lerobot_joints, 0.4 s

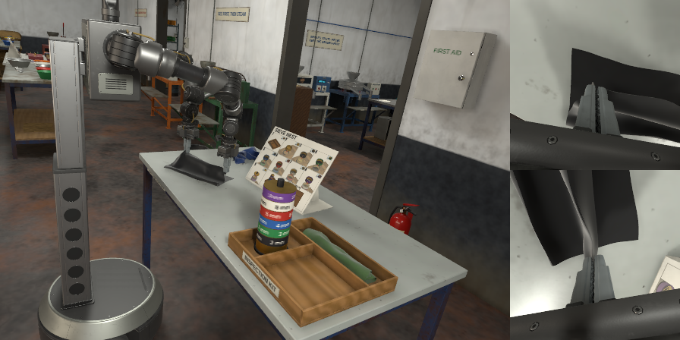R joints 78 6 -118 69 -58 -1 35, 541 -102 65, 0 0 -100, 85 52 0, 2. L joints 81 18 -123 104 -56 -16 24, 425 158 82, 0 0 -100, 51 -86 0, 2. Torso joints 884. Base. Camera -119 -1567 654, 46 82 -34, 89 -45 12
{"right_j1.pos": 77.7, "right_j2.pos": 5.8, "right_j3.pos": -118.4, "right_j4.pos": 69.0, "right_j5.pos": -58.2, "right_j6.pos": -1.3, "right_j7.pos": 34.6, "right_grip.pos": 2, "left_j1.pos": 81.1, "left_j2.pos": 18.3, "left_j3.pos": -123.2, "left_j4.pos": 104.0, "left_j5.pos": -56.5, "left_j6.pos": -16.3, "left_j7.pos": 24.1, "left_grip.pos": 2, "t1.pos": 884.3, "forward.pos": 0.0, "left.pos": 0.0, "turn_left.pos": 0.0}

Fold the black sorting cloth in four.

{"right_j1.pos": 74.5, "right_j2.pos": 1.8, "right_j3.pos": -120.2, "right_j4.pos": 58.8, "right_j5.pos": -55.9, "right_j6.pos": 1.4, "right_j7.pos": 30.4, "right_grip.pos": 0, "left_j1.pos": 77.4, "left_j2.pos": 18.0, "left_j3.pos": -125.1, "left_j4.pos": 95.1, "left_j5.pos": -51.8, "left_j6.pos": -15.2, "left_j7.pos": 16.5, "left_grip.pos": 0, "t1.pos": 883.7, "forward.pos": 0.0, "left.pos": 0.0, "turn_left.pos": 0.0}
